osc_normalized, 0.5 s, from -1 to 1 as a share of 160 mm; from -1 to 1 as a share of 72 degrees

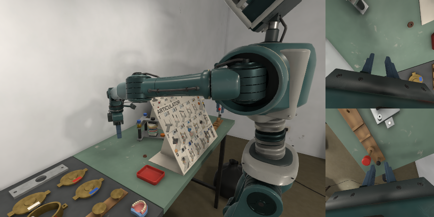R 318 -505 80, -1 -1 -100, 97 -25 -1, 26. L 613 181 100, -1 0 -100, -79 61 1, 32. Base. Camera -37 729 510, 54 -78 -32, -82 -57 -1

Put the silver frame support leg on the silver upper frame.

[-0.031, 0.004, -0.162, 0.000, 0.000, 0.000, 0.53, 0.000, 0.000, 0.000, 0.000, 0.000, 0.000, 0.43, 0.000, 0.000, 0.000]
